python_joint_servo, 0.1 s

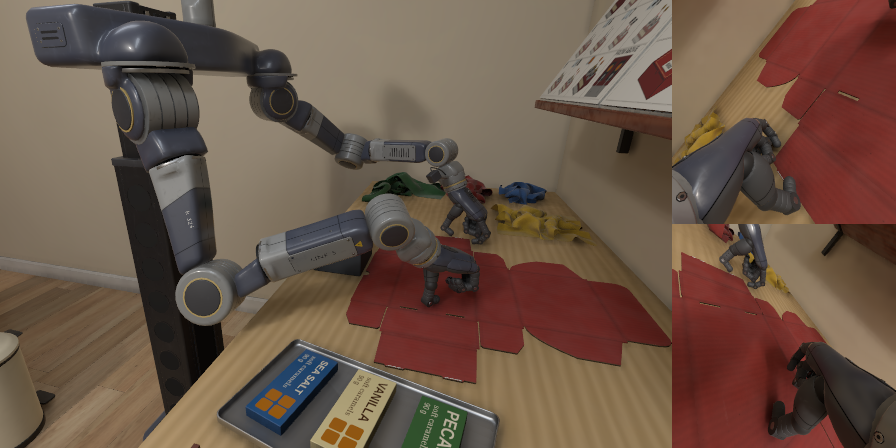R joints 22 26 -37 88 36 -63 -26, 556 -64 7, 16 13 -98, 74 65 21, 31, tips 16 15 107, 16 78 108, 6 44 74, -10 40 66, -22 39 60. L joints 48 60 -76 75 55 -65 4, 583 245 3, -15 5 -99, -94 32 15, 30, tips 16 -15 107, 16 -77 108, 6 -43 75, -10 -40 66, -21 -39 60. Torso joints 532. Base. Camera 525 -714 378, -27 90 -34, 96 28 -1
right.servo_j([0.386, 0.448, -0.647, 1.538, 0.622, -1.105, -0.447])
right.gripper.move(0.031)
right.move_thumb(0.016, 0.015, 0.107)
right.move_index(0.016, 0.078, 0.108)
right.move_middle(0.006, 0.044, 0.074)
right.move_ring(-0.010, 0.040, 0.066)
right.move_little(-0.022, 0.039, 0.060)
left.servo_j([0.830, 1.043, -1.332, 1.302, 0.966, -1.141, 0.065])
left.gripper.move(0.030)
left.move_thumb(0.016, -0.015, 0.107)
left.move_index(0.016, -0.077, 0.108)
left.move_middle(0.006, -0.043, 0.075)
left.move_ring(-0.010, -0.040, 0.066)
left.move_little(-0.021, -0.039, 0.060)
torso.move(0.532)
base.move(0.000, 0.000, 0.000)

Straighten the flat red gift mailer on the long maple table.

right.servo_j([0.383, 0.464, -0.641, 1.562, 0.624, -1.132, -0.427])
right.gripper.move(0.032)
right.move_thumb(0.016, 0.015, 0.108)
right.move_index(0.016, 0.079, 0.108)
right.move_middle(0.006, 0.044, 0.075)
right.move_little(-0.021, 0.039, 0.060)
left.servo_j([0.819, 1.072, -1.309, 1.284, 1.021, -1.161, -0.010])
left.gripper.move(0.031)
left.move_index(0.016, -0.079, 0.108)
